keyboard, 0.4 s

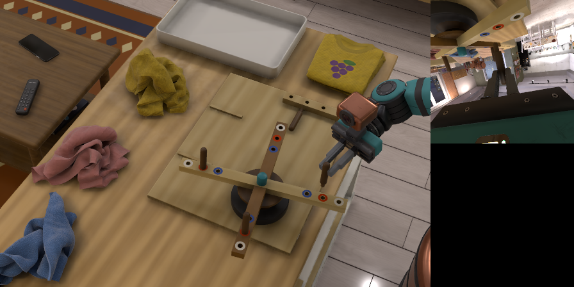R 272 1170 946, -70 29 -65, 68 1 -73, 15. Camera 1348, 1 76 65, 100 -2 0

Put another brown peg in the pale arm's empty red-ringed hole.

> d1 f12 s3 k1 q1 j1 x15
